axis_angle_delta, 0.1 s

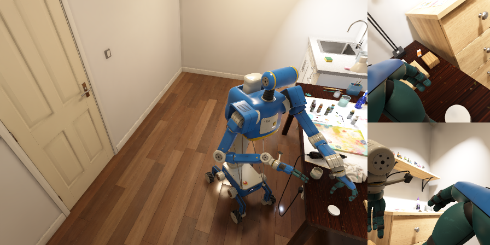R 517 -83 189, 74 53 -40, 63 -35 70, 93, tips 15 -7 124, 21 101 125, 4 101 125. L 690 60 146, 14 -17 -97, -81 -58 -1, 79, tips 15 0 125, 21 -93 125, 4 -94 125. Base. Camera 894 -1024 1272, -69 32 -65, 44 90 -2

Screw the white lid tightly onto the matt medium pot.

right position: -1.7 5.4 -1.6; rotation: 0.75 0.65 0.12 16.4; gripper: 9.3; thumb: 0.0 0.0 0.0; index: 0.0 0.0 0.0; middle: 0.0 -0.1 0.0
left position: 0.8 -0.1 -1.5; rotation: 0.75 0.66 0.00 3.6; gripper: 7.9; thumb: 0.0 0.0 -0.1; index: 0.0 0.0 0.0; middle: 0.0 0.0 0.0
base: 0.0 0.0 0.0
